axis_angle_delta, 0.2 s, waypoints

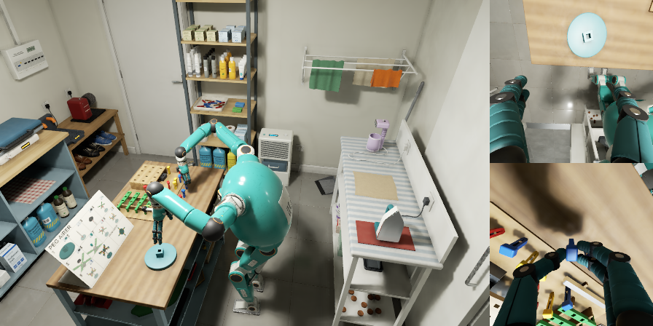R 469 -178 913, -1 -1 -100, -71 71 0, 13, tips 0 -15 145, 12 16 146, -12 14 146. L 321 420 1129, 0 0 -100, 0 -100 0, 126, tips 0 75 145, 12 -74 147, -12 -74 147. Base. Camera -258 1311 2201, 17 -80 -58, -98 -20 -2

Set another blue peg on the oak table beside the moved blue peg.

right position: 0.0 0.0 -0.2; rotation: 0.23 0.36 0.90 1.7; gripper: 0.0; thumb: 0.0 1.2 -0.5; index: 0.0 -0.9 -0.3; middle: 0.0 -1.0 -0.4
left position: 0.0 0.0 0.0; rotation: 0.03 -1.00 0.09 0.1
base: 0.0 0.0 0.0
